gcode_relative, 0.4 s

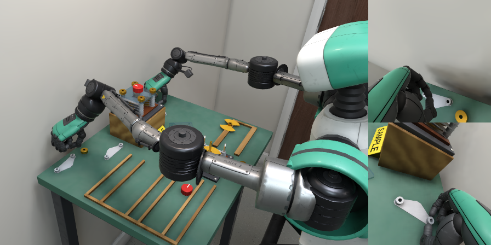R 723 -207 -3, 0 1 -100, 50 87 1, 7, tips 17 31 106, 18 62 108, 6 43 74, -10 40 66, -21 39 60. L 756 217 46, 0 0 -100, -65 -76 0, 0, tips 18 -39 106, 19 -51 107, 7 -43 68, -10 -41 61, -21 -40 55. Base. Camera 127 748 709, 36 -74 -57, -87 -48 8

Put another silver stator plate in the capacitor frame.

T1 G91 G1 X0.0 Y0.0 Z0.0 A0.0 B0.0 C0.0 S2.0
T1 M100 (thumb) 0.0 3.4 0.1
T1 M100 (index) -1.0 -0.3 0.3
T2 G91 G1 X0.0 Y0.0 Z0.0 A0.0 B0.0 C0.0 S0.2
